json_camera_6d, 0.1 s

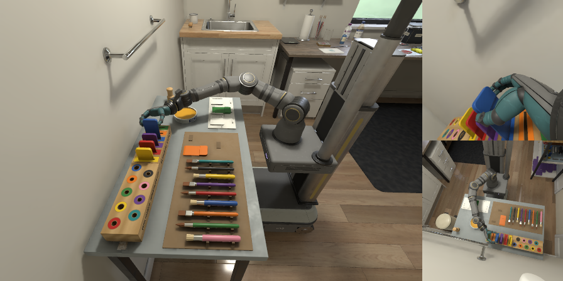R -233 -67 759, -3 73 -69, -100 -3 1, 51, tips 14 8 105, 20 72 106, 6 72 105. Base. Camera 577, 1 -75 -66
{"arm": {"position": [-0.233, -0.067, 0.759], "rotation": [0.016, -0.686, -0.727, -1.000, -0.029, 0.006], "gripper": 0.051, "thumb": [0.014, 0.008, 0.105], "index": [0.020, 0.072, 0.106], "middle": [0.006, 0.072, 0.105]}, "base": [0.000, 0.000, 0.000]}

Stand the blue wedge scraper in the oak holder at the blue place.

{"arm": {"position": [-0.234, -0.049, 0.776], "rotation": [0.011, -0.683, -0.730, -1.000, -0.027, 0.010], "gripper": 0.026, "thumb": [0.014, 0.024, 0.103], "index": [0.019, 0.064, 0.105], "middle": [0.005, 0.063, 0.104]}, "base": [0.000, 0.000, 0.000]}
